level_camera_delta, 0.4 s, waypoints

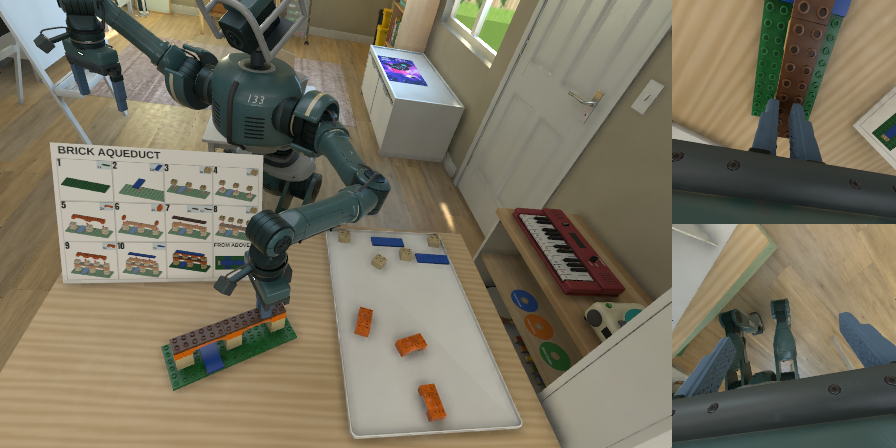R -490 451 856, 0 100 0, -90 0 43, 110. L -38 630 432, -1 100 0, -49 0 87, 13. Base. Camera 1526, 11 66 74, 99 -17 0

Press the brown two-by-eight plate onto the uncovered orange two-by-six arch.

R500500500 L503532501500500499500
